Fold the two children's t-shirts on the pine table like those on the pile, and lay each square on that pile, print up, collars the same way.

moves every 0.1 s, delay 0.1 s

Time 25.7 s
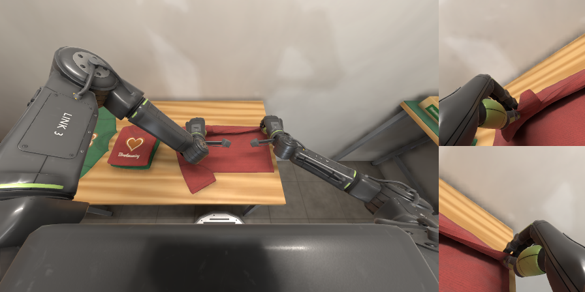C558 R553637364500586551500449586000t516540624i523553626m504550626r487547621l472549609e609597266 L478632352493590543514544411000t514460625i521448626m504449626r488453622l472451609e433546317 E500558

R500504495504500500500e499505494 L499510490501494500500e502522500
R500503494504500499500 L499509490502494500500e501523499
R500502494503500500500 L499509490502494501500e504521499
R499501495503500500500 L498509491502495501500
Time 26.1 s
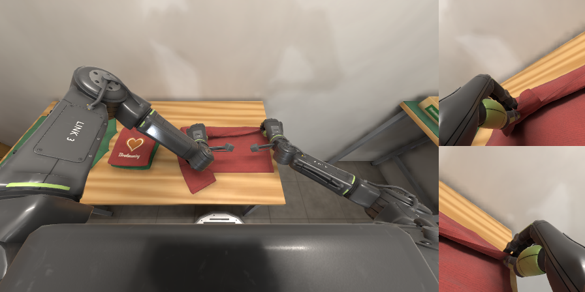C558 R554639362500583556500444583000t516540624i523553626m504550626r487547621l472549609e609599263 L478636348489589544522545414000t514460625i521448626m504449626r488453622l472451609e434556316 E500558

R500502496503500500500 L499508492501496500500
R500501497503501500500 L499506494501496500500
hold
R499500499 L499501498
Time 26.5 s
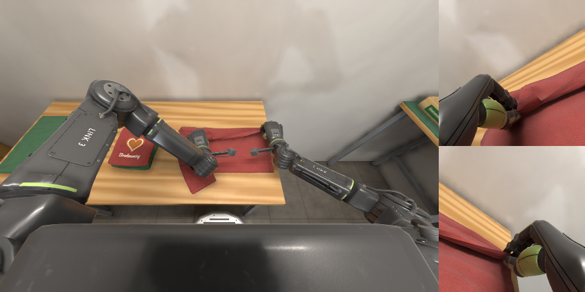C558 R554640361500581559500441581000t516540624i523553626m504550626r487547621l472549609e609601261 L478640345485588545527547416000t514460625i521448626m504449626r488453622l472451609e436560316 E500558

hold
hold
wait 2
R499498500 L499499501
R499498502 L499499503
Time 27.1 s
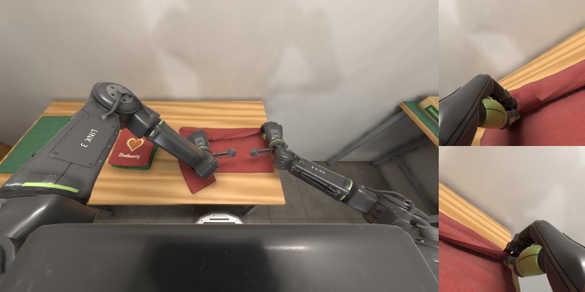C558 R554640361500581559500441581000t516540624i523553626m504550626r487547621l472549609e609601261 L478640345485588545527547416000t514460625i521448626m504449626r488453622l472451609e436560316 E500558

R499498503 L499498505500501500500
R499498504 L499498506500502500500
R499498505 L499499507
R498498505500499500500 L499499507500502499500
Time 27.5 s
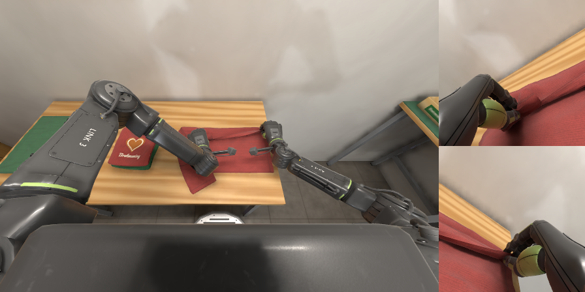C558 R554640363500581559500441581000t516540624i523553626m504550626r487547621l472549609e608601262 L478640347486588545526547416000t514460625i521448626m504449626r488453622l472451609e436559316 E500558

R498498505 L499499507
R498498504 L499499506500501500500
R498499504 L499499505500501500500
R499499503 L500499503
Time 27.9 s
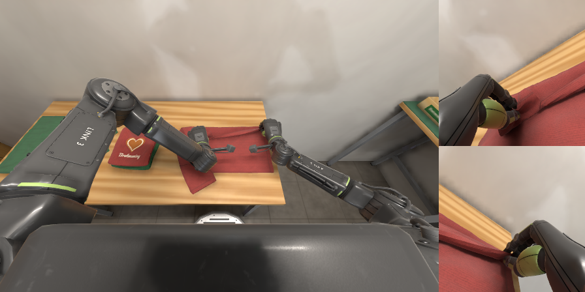C558 R553640365500581559500441581000t516540624i523553626m504550626r487547621l472549609e607601264 L478640351487588545524547415000t514460625i521448626m504449626r488453622l472451609e435558316 E500558

L499499502500501500500
R499498499
hold
hold
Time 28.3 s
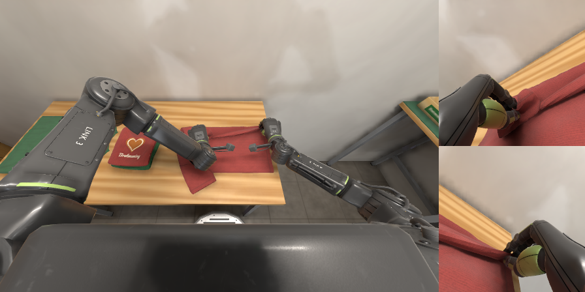C558 R553640366500581559500441581000t516540624i523553626m504550626r487547621l472549609e607601264 L478640352488589545523547415000t514460625i521448626m504449626r488453622l472451609e435557316 E500558

Lm500509495
Rt501520491i497490495m500496496r500505501l499505500 Lt503477490i499512495m500503497r500495500l499496501
Rt500502498i498503499m500509500r499514501l499514501 Lt502497497i500498499m500493499r500490500l499490501
Rt499489500i499513501m500512500r500516500l500515500 Lt501510499i500488499m500486500r499480502l500484500
Rt500486501i500511500m500511500r501510499l501514500 Lt501514500i499487499m500488500r500486500
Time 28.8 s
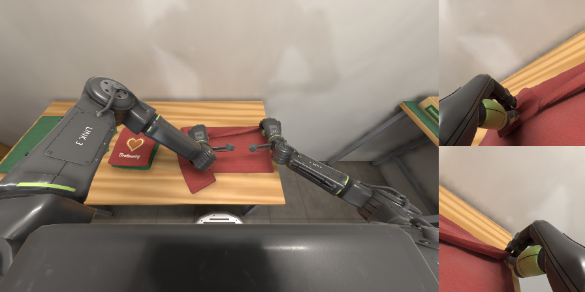C558 R553640366500581559500441581000t515541623i521557626m504555626r487556622l471558610e607601264 L478640352488589545523547415000t515459624i522446626m504445625r487446622l472444610e435557316 E500558

Rt499486501i500509499m500509499r501507500l501507499 Lt500514501i499488500m500491501r500493499l501494499
Rt500494500i500503499r500504500l501504499 Lt500506500i500495500m500497500r501498499l500495500
Rt500499500i499500500m500502500 Lt500501500i500499500
Ri500499500l500501500 Li500501500r500499500
